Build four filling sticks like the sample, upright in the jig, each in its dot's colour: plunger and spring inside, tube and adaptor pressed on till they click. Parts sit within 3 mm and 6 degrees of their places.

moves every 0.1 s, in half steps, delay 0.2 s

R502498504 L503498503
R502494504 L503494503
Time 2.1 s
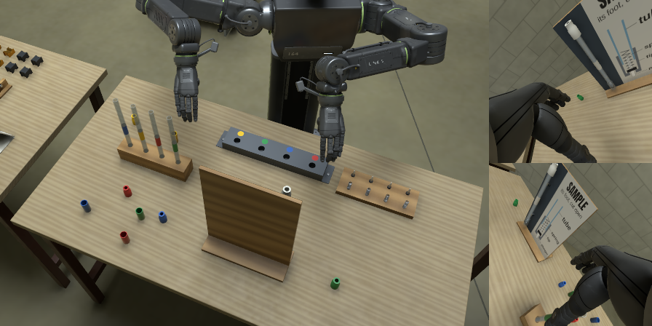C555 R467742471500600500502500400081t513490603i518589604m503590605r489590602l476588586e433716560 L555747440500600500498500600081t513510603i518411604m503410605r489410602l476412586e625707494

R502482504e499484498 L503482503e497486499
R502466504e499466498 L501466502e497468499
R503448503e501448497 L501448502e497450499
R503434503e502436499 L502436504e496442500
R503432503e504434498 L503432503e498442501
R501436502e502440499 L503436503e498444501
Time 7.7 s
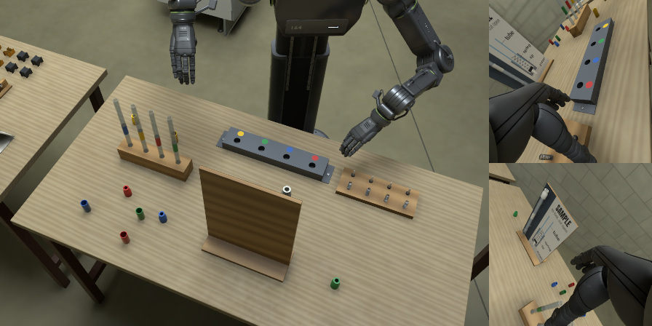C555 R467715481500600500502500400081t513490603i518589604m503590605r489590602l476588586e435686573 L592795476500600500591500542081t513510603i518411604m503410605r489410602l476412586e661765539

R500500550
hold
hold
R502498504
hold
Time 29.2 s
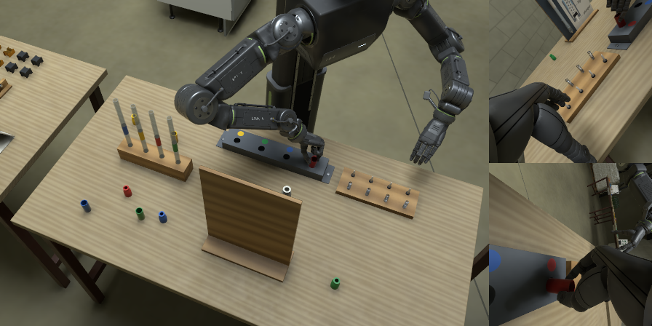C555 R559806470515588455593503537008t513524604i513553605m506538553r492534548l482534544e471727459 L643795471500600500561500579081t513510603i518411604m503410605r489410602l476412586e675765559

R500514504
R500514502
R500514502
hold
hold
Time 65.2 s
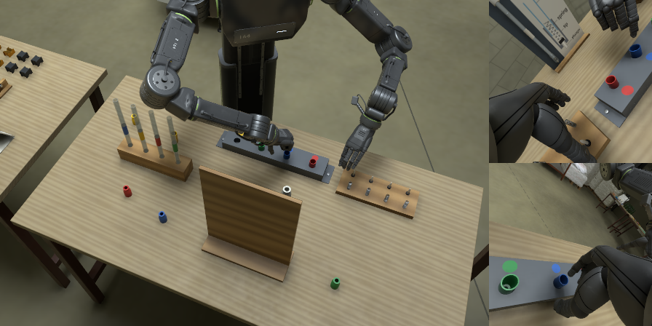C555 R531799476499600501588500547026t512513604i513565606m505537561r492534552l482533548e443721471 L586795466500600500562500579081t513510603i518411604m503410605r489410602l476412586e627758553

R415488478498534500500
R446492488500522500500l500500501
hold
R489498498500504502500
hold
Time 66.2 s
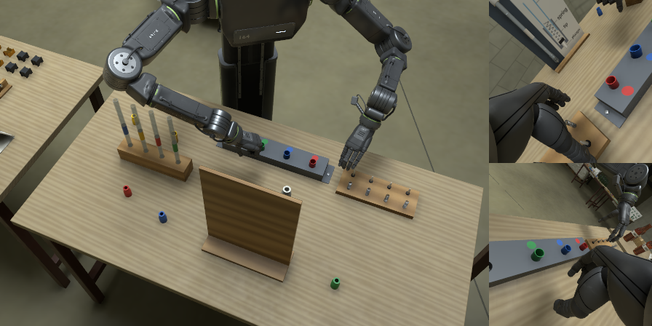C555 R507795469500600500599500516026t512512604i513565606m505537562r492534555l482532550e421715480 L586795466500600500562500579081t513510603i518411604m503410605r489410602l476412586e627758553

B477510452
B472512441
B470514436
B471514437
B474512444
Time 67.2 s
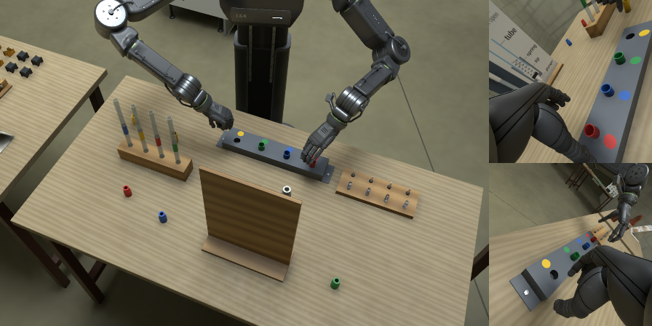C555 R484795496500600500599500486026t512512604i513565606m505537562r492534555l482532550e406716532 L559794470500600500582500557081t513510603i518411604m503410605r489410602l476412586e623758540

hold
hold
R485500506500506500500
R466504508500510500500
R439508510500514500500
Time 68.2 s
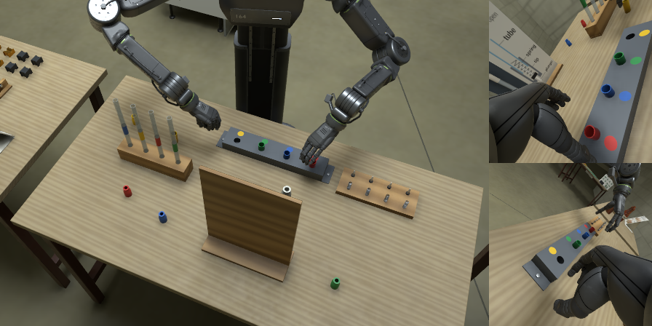C555 R471797498500600500597500477026t512512604i513565606m505537562r492534555l482532550e399716542 L558795470500600500582500557081t513510603i518411604m503410605r489410602l476412586e623758541

R386524518500516500500
R402532515501516502500
R433542511501514502500
R461544509499512503500
R484532505
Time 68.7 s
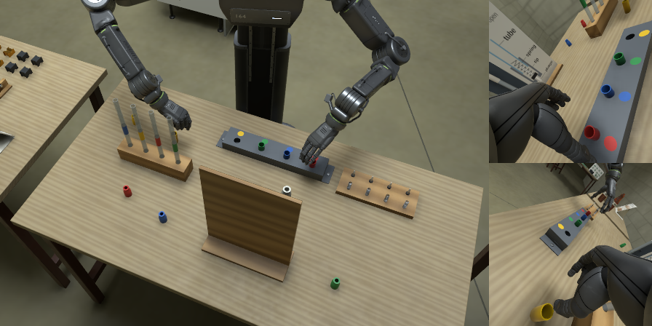C555 R447801501500600500594500466026t512512604i513565606m505537562r492534555l482532550e391717560 L558794470500600500582500557081t513510603i518411604m503410605r489410602l476412586e623758541

R495518503
hold
R501500502500500500500
hold
R501498502
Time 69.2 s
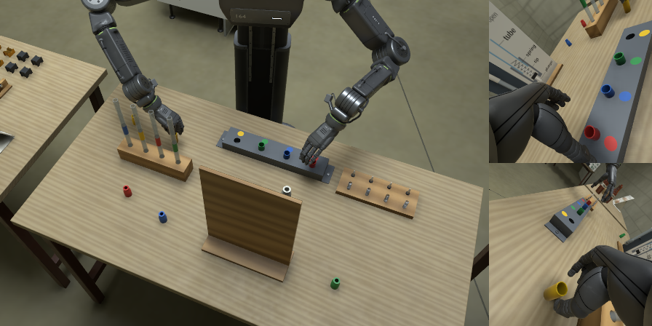C555 R442807502499600500592500461026t512512604i513565606m505537562r492534555l482532550e391719561 L558795470500600500582500557081t513510603i518411604m503410605r489410602l476412586e623758541

hold
R501504502t501505501i500494500
R503516501
R503526501i500494500
R503530501t500505500i500494500
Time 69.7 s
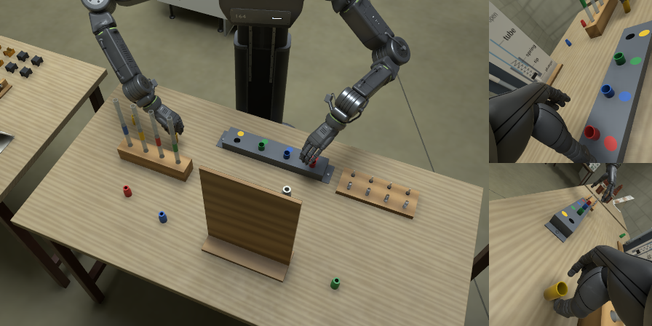C555 R442807502500600500592500461025t512513604i513564606m505537562r492534555l482532550e391719561 L558795470500600500582500557081t513510603i518411604m503410605r489410602l476412586e623758541

R501524502t500506500i500494500
R501514502t500506500i500494500
Rt500506500i500493500
Rt500506500i501493500
Rt500504499i501496499
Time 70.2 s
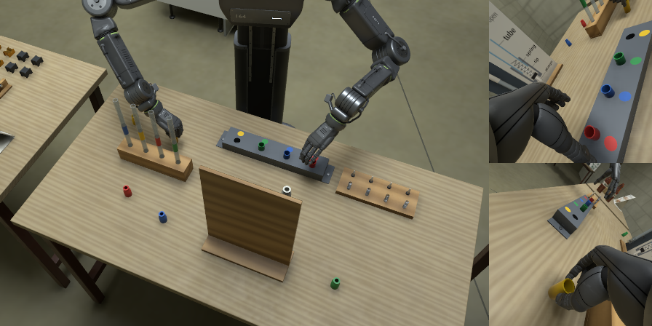C555 R442812502500600500592500461013t513521605i513555606m505537562r492534555l482532550e392721559 L558795470500600500582500557081t513510603i518411604m503410605r489410602l476412586e623758541

Rt500509497i501492497m500500499r500500499l500501499
R501490502502498499500t501513496i502488495m500500497r500500497l500500498
R503474501504492500500t501514496i502487495l501500498
R515454505507484500500t501513496m500500497l501500498e499478494
R538442513510474501500m500500497r500500498l501500498
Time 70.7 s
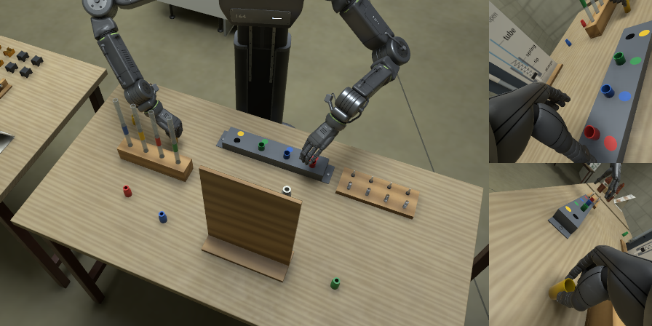C555 R442812502500600500592500461009t513524605i513552606m505537561r492534554l482533549e392721559 L558795470500600500582500557081t513510603i518411604m503410605r489410602l476412586e623758541

R568442521513466499500r500500498l500500498
R598454529516462500500
R618468528516460500500m500500497r499500498l500500498
R630476521516460500500e546496399
R634478508516460500500
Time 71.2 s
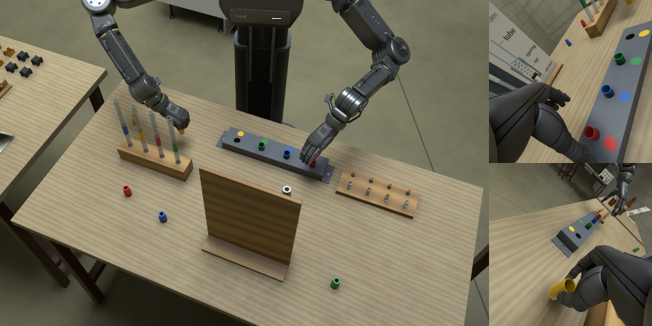C555 R451802505499600507598502478008t513524604i513552605m506537557r492534551l483533546e393718555 L558794470500600500582500557081t513510603i518411604m503410605r489410602l476412586e623758541

R635478493518460499500m500500498r500501498l500501499
R630480477518462499500
R627478461516462500500
R616486449516462500500e617520390
R601498439516462500500t502513496m500501499r500501499l500501499
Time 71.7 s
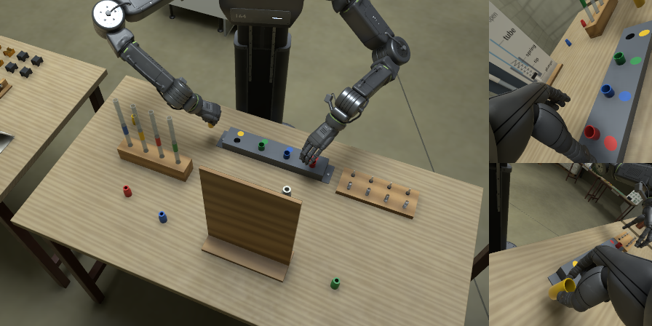C555 R477798506495598518600504507008t513524604i513552605m506537554r492534548l482534544e405718533 L558795470500600500582500557081t513510603i518411604m503410605r489410602l476412586e623758541

R577514446515464498500
R551530464512470497500
R525534483506478499500
R509524495
hold
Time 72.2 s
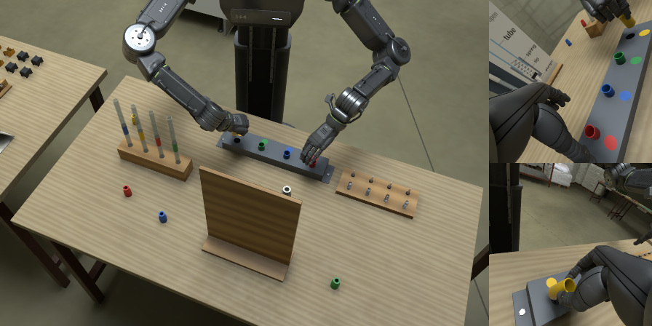C555 R497799495489595528594501533009t513524604i513552605m506538552r492535547l482535543e428725514 L558795470500600500582500557081t513510603i518411604m503410605r489410602l476412586e623758541

hold
hold
hold
R500504500
R500508500
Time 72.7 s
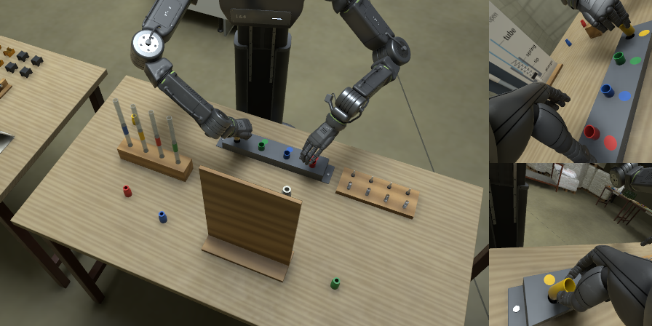C555 R498802494488595528593501538009t513524604i513552605m506538552r492535547l482535543e432728513 L558795470500600500582500557081t513510603i518411604m503410605r489410602l476412586e623758541

R500510500
R500512500
R499510498
R499508498
R501504497
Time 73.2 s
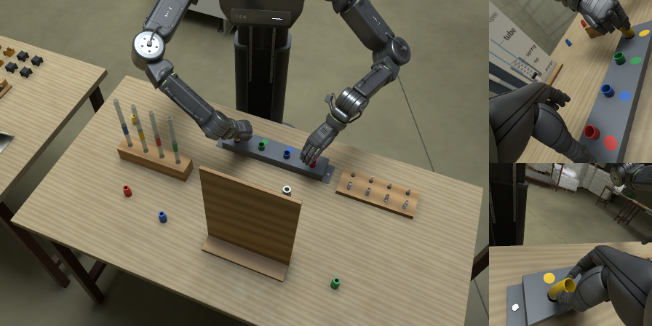C555 R498803494488595528593501538009t513524604i513552605m506538552r492535547l482535543e433729513 L558795470500600500582500557081t513510603i518411604m503410605r489410602l476412586e623758541

R501504497497500499500
R498504504485500495500
R494504513472500488500e460490519
R490502519463500484500e447484524
R491502521462500483500
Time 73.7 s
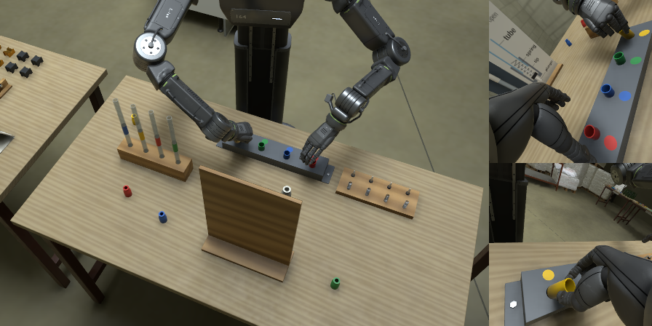C555 R498805493488596526593501538009t514524604i513552605m506538552r492535547l482535543e433730513 L558795470500600500582500557081t513510603i518411604m503410605r489410602l476412586e623758541

R493504520469500486500
R495506515475500489500
R496510509
R499512505
R499514503
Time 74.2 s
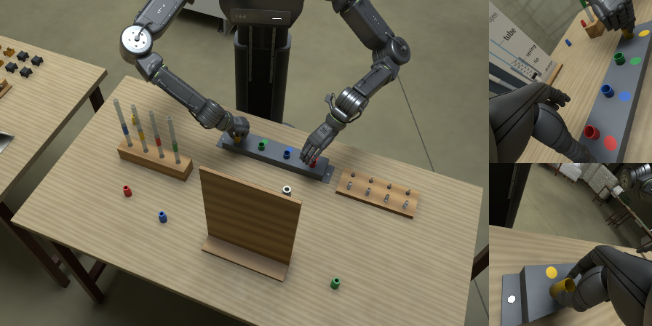C555 R497806495498600503593501537009t514524604i513552605m506538552r492535547l482535543e423727518 L558795470500600500582500557081t513510603i518411604m503410605r489410602l476412586e623758541

R499514503
R499514503
R499512503
hold
hold
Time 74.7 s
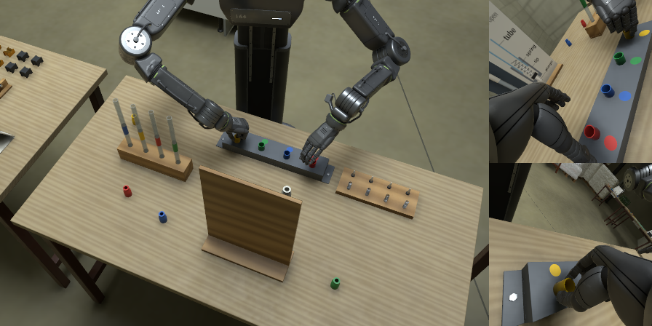C555 R497809496499600500593501537009t514524604i513552605m506538552r492535547l482535543e422729519 L558795470500600500582500557081t513510603i518411604m503410605r489410602l476412586e623758541

hold
hold
Li499500500m500510501r500506501l500501500
Li497500500m500537490r500528499l501515506
Li496500500m501550470r501552479l504541500
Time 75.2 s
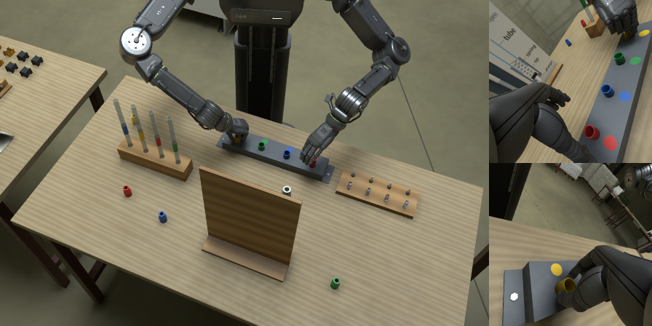C555 R497810496499600500593501537009t514523604i513552605m506538552r492535547l482535543e423729519 L558795470500600500582500557081t513510603i518411604m503410605r489410602l476412586e623758541

Li496500500m502538462r502548457l506553479
Lm502517470r501528459l504538462
Lm501504486l501515465
Lm500502494r501500493l500500483
Lm500501496r500500496l501499494
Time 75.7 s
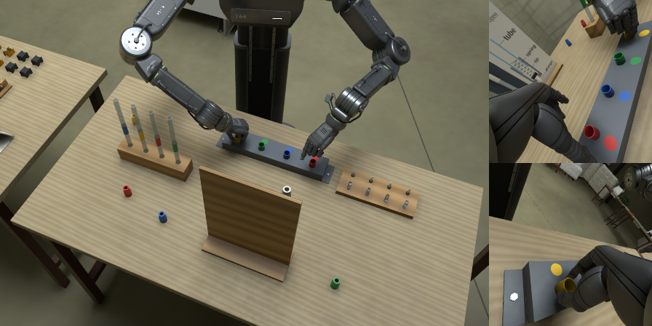C555 R497810496499600500593501537009t514523604i513552605m506538552r492535547l482535543e423729519 L558795470500600500582500557062t513510603i513411604m505461573r490465573l482462578e623758541

Rt500507498i501494498 L507500500t500495501i500505501m500500497r500499496
Rt500501500i500499500 L523506496500498500500t500491500i500510496
R499500503t500499500i500501500 L549512488t500489496i500512492l500500499
Rt500498500i500501500 L575520482t500487489i500509489
Rt500498500i500502500 L598524478500496500500t500488487i500509489
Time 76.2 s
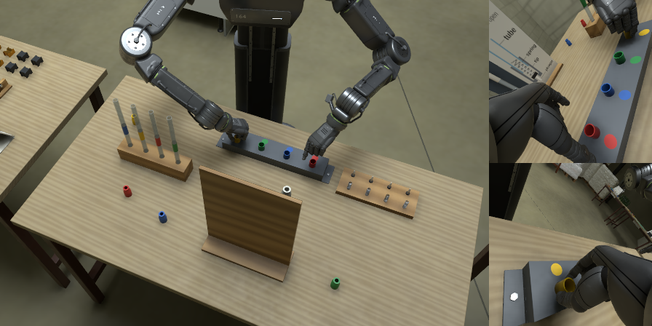C555 R497810496499600500593501537010t514523604i514552605m506538552r492535547l482535543e423729519 L559795470500600500582500557056t513508604i513416605m505463563r492467556l482467551e623758541

R501498502t500498500i500503500 L617528474t500489490i500510493
R501490502t500493500i500509500m500499503r500500501l500499502 L621534474t501489495i501510496
R499476503t499492500i499511500m500498506r500499505l500499504 L617538474499496498500t501490498
R494456501495502499500t499494500m500498506r500499504 L596544479t501495500i501505500
R480438502484506496500m500499506e460454519 L564548486i500504500
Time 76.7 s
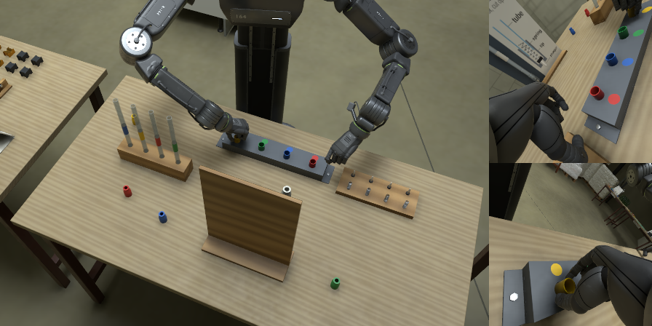C555 R497810496499600500593501537016t514519605i513557605m506538553r492535547l482534543e423729519 L579800465499600500581500558025t513487591i513436591m505463562r492466555l482467550e629753544

R458434504473512493500m500500504r500500502l500500501e437446539 L534544494499498498500
R429446505467514491500l500500501e415452565 L512528500t500499500i500502500
R401464504466516490500m500501502l500500501e406470589 Lt500498500i500500501
R382480504466516490500r500500502l500500501e406486608 Lt500498499i501504499m500500499l500500499
R374488502464516491500l501500501e411494621 Lt500499500i500501500m500501500l500501500
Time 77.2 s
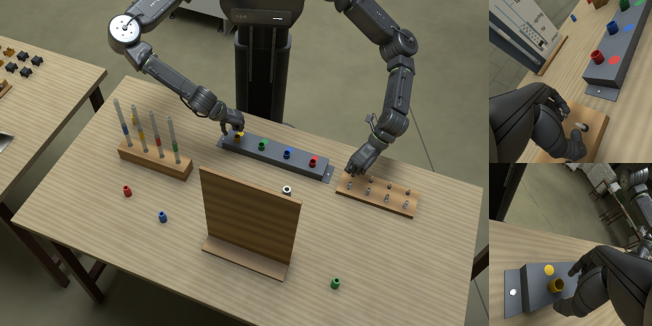C555 R492799495502599488595502532025t513513604i512566605m506536561r492534552l481534547e413721524 L592809462500600500580500560017t514482591i514442591m505463562r492466555l482467550e628754545

R369492502464516491500r500500503l501499502e420496630 Lt500498499i500503499m500500499l500501500
R373492500463516492500r500500502l500500501e436496625 Lt500499500i500498500m500500501
R383494501464516491500l500500501
R399494501465516492500l500500501 Ll500499500
R418496502471512494500
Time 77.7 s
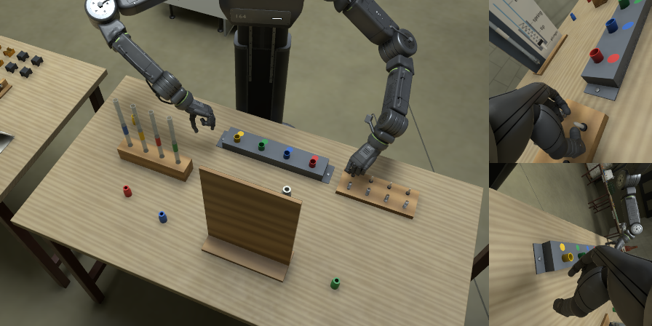C555 R467796495506593463598502521026t513513604i512566605m506537562r492534555l482533549e395719549 L592810462500600500580500560012t514479590i514444591m505464562r492466555l482468550e628754545

R441498502479510496500
R466498501
hold
hold
hold
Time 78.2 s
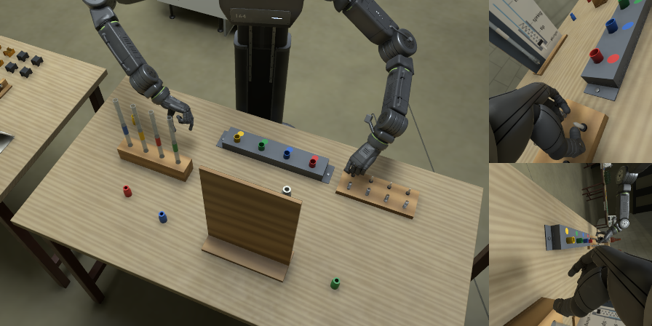C555 R451795494507584446599500512026t513513604i512566605m506537562r492534556l482533550e390719565 L592809462500600500580500560013t514479590i515442591m505463563r492466555l482467550e628754545

hold
hold
R501500502
R504500502
L498498501
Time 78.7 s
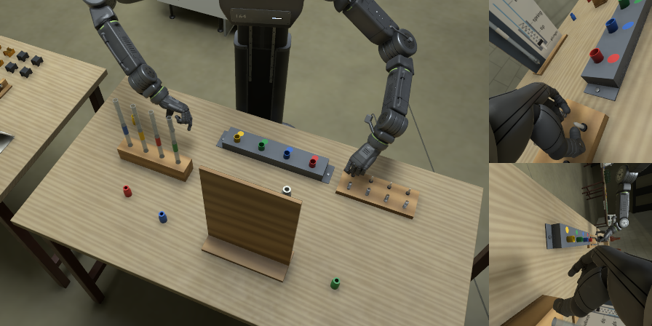C555 R450795494506584446599500512026t513513604i512566605m506537562r492534556l482533550e390719566 L592810462500600500580500560013t514479590i515442591m505463563r492466555l482467550e628754545

hold
hold
hold
L502510499t500498500i499502500
L502520496t500495500i500504500
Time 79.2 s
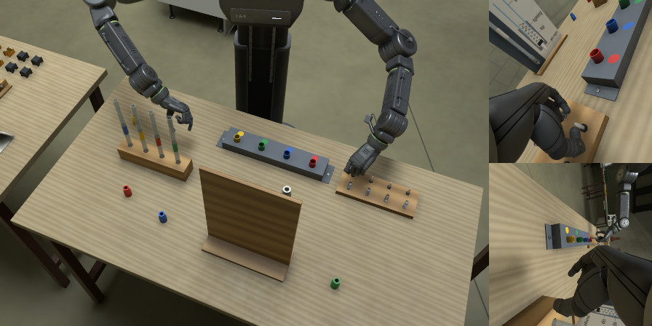C555 R451795494506584446599500512026t513513604i512566605m506537562r492534556l482533550e390719566 L592809462500600500580500560013t514479590i515442591m505463563r492466555l482467550e628754545

L501526497
L502526499i500504500
Li500504500
L501510502i500504500
Lt500499500i500504500
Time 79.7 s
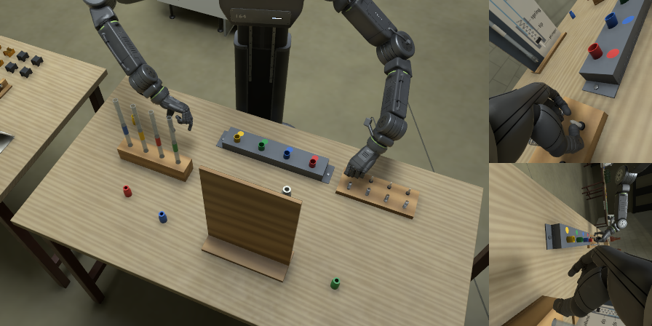C555 R451795494506584446599500512026t513513604i512566605m506537562r492534556l482533550e390719566 L592813461500600500580500560007t514474590i515446591m505463563r492466555l482467550e626756544

Lt500498500i500505500
Lt500497500
Lt500497500i500505500
Lt500497500i500505500
L499496503t500496500
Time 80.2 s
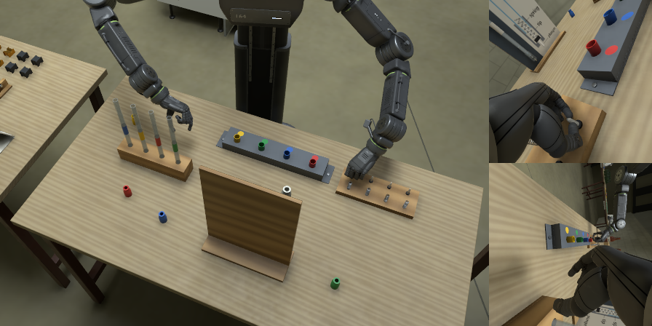C555 R451795494506584446599500512026t513513604i512566605m506537562r492534556l482533550e390719566 L592814461500600500580500560002t514472590i515452592m505463563r492466555l482467550e626757544

L499480503t500500499i500501499
L497460502500502500500t501499499m500500498r500500499l500500499
L478440499500506500500r500500498l501500498
L451432496500512500500t501498499i501503499m500500497
L418442494500516500500
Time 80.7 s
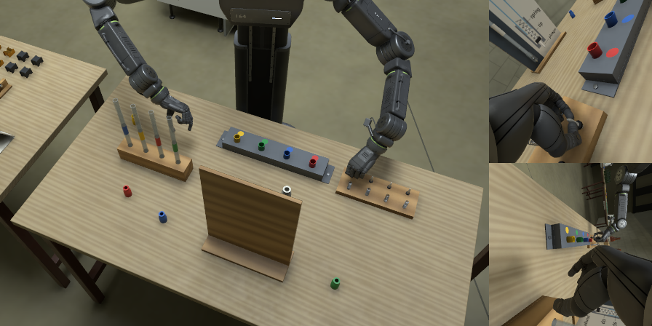C555 R451795494506584446599500512026t513513604i512566605m506537562r492534556l482533550e390719566 L592812461500600500580500560000t514471590i516454592m505463562r492466555l482467550e627756544

L390454490500516500500r500499499l500500499
L370470492501516502500m500500499
L364478496501518502500
L361482504498518501500
L362484513498518501500
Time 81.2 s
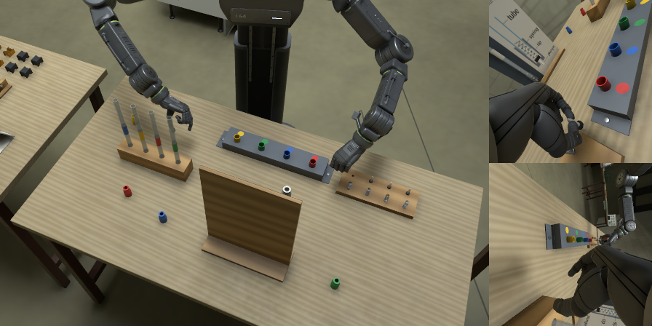C555 R451795494506584446599500512026t513513604i512566605m506537562r492534556l482533550e390719566 L576801459501600500585499552000t515470590i516455592m505463559r492466553l482467548e623756538

L363484524498518501500
L366484532498518501500
L368484540500518500500
L370484548501516502500
L374484555501516502500e446512471
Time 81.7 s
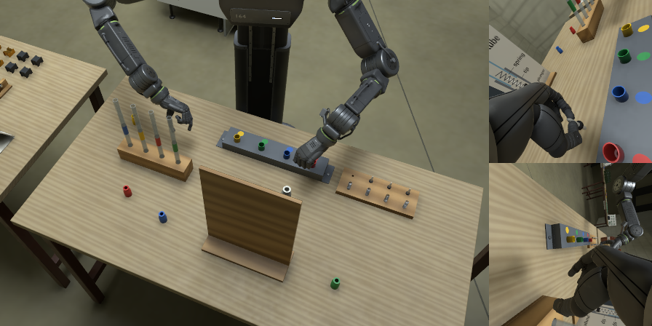C555 R451795494506584446599500512026t513513604i512566605m506537562r492534556l482533550e390719566 L547798462500600500591500541000t515470590i516455592m505463559r492466553l482467548e611761530

L377484562499518503500e452506470
L383484570498518501500e452506473
L386484578500518500500e453504474
L393486587501518502500e455502475
L401488592501518502500e455506482
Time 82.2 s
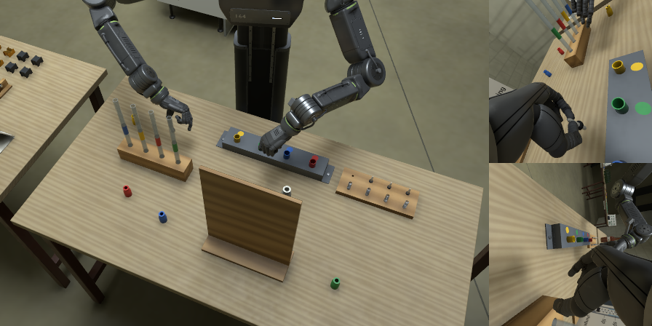C555 R451795494506584446599500512026t513513604i512566605m506537562r492534556l482533550e390719566 L521796472500600500596500529000t515470590i516455592m505463559r492466553l482467548e600764524

L411500593501518502500e452514493
L422512585501516502500
L443528565500514500500
L464536542500512500500
L484530523
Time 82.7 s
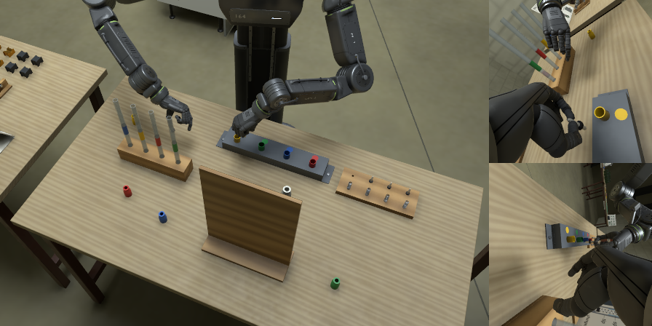C555 R451795494506584446599500512026t513513604i512566605m506537562r492534556l482533550e390719566 L501795490500600500598500517000t515470590i516455592m505463559r492466553l482467548e591766521

hold
hold
hold
hold
hold
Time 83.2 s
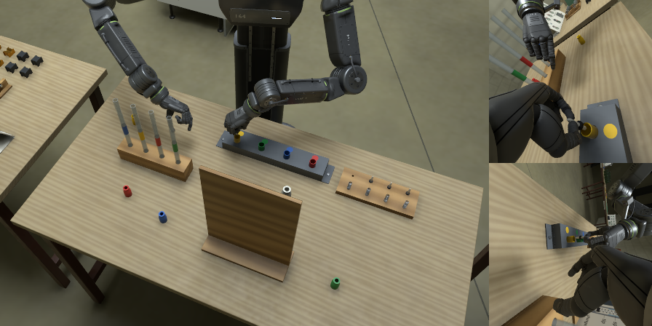C555 R451795494506584446599500512026t513513604i512566605m506537562r492534556l482533550e390719566 L496800495500600500599500512000t515470590i516455592m505463559r492466553l482467548e587768522

hold
L504500500
hold
hold
hold
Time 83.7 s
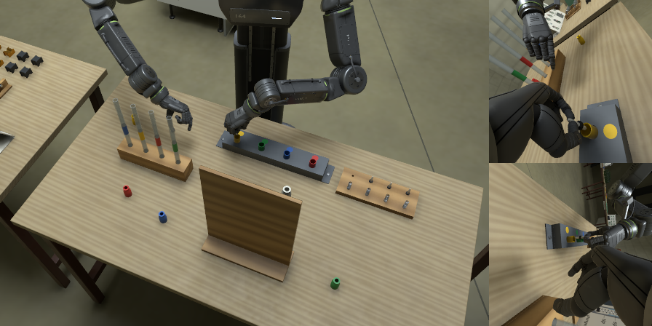C555 R451795494506584446599500512026t513513604i512566605m506537562r492534556l482533550e390719566 L496800495500600500599500512000t515470590i516455592m505463559r492466553l482467548e587768522

hold
L500498500499500505500
L500500500499500510500
L503508501499500514500
L505516501497500515500
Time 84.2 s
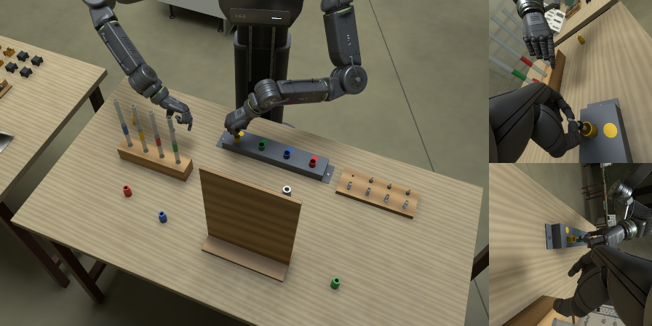C555 R451795494506584446599500512026t513513604i512566605m506537562r492534556l482533550e390719566 L496800495500600500599500512000t515470590i516455592m505463559r492466553l482467548e588768522

L505522501
L503524501
L501524502
L501524502
L503524501
